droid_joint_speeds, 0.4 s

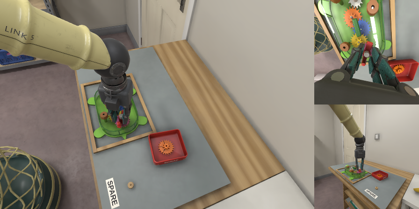R joints 151 4 2 102 -6 -49 132, 744 -238 90, 1 0 -100, 79 -62 1, 23. Torso joints 462. Camera 668 -559 594, 32 49 -81, 88 -48 6

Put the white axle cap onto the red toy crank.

[0.06, -0.01, 0.00, -0.04, 0.02, -0.09, -0.02, 0.60, 0.000]
